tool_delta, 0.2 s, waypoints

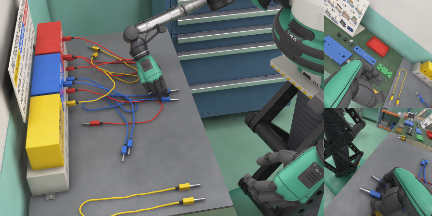R -21 921 1254, 37 92 12, 24 3 -97, 13, tips 15 27 124, 15 67 125, 7 44 74, -10 40 66, -22 39 60. L 157 621 582, -47 57 68, 57 -40 72, 25, tips 15 -26 124, 21 -67 126, 4 -67 125, -12 -68 122, -27 -69 109. Base. Camera 939, -2 62 78, 100 3 0

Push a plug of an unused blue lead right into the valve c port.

R499500505500499499501t500500500i500501500m500500500r500500499l500500500 L500500500500500500501m500500500r500500500l500500500 B500500500
